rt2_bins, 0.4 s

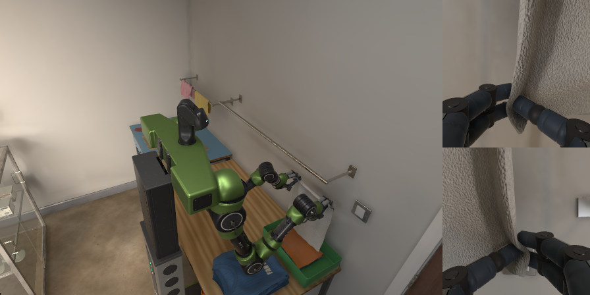R 648 -236 449, 97 13 -19, 19 0 98, 0, tips 0 -4 140, 12 9 144, -12 10 145. L 645 -24 449, 98 -8 -19, -19 0 -98, 0, tips 0 5 140, 12 -9 145, -12 -11 145. Base. Camera -259 -795 1349, 41 74 -54, 88 -47 3

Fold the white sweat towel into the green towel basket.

0 159 128 114 128 135 128 254 128 128 128 128 128 128 128 128 128 158 128 114 128 134 129 255 128 128 128 128 128 128 128 128 128 128 128 128
